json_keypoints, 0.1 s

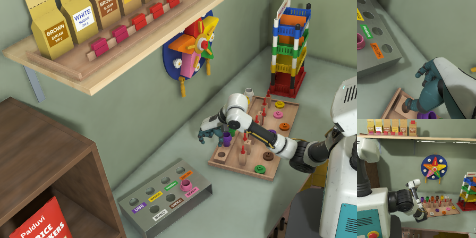R 508 -339 138, -1 0 -100, 100 1 -1, 35, tips 15 12 124, 15 81 126, 6 43 74, -10 40 66, -21 39 59. Base. Camera 119 746 1250, 33 -69 -65, -93 -35 -10
{"arm": {"points": [508.3, -338.7, 258.0, 480.3, -338.8, 138.1, 535.1, -338.5, 137.8], "thumb": [14.9, 12.4, 124.4], "index": [15.4, 81.1, 125.7], "middle": [6.4, 43.3, 74.3], "ring": [-9.5, 40.3, 65.8], "little": [-21.4, 39.4, 59.4]}, "base": [0.0, 0.0, 0.000]}

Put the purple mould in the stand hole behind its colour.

{"arm": {"points": [494.2, -393.2, 255.8, 466.5, -389.3, 136.0, 520.5, -396.3, 135.7], "middle": [6.4, 43.7, 74.2], "ring": [-9.5, 40.3, 66.1], "little": [-20.9, 39.3, 58.8]}, "base": [0.0, 0.1, 0.000]}
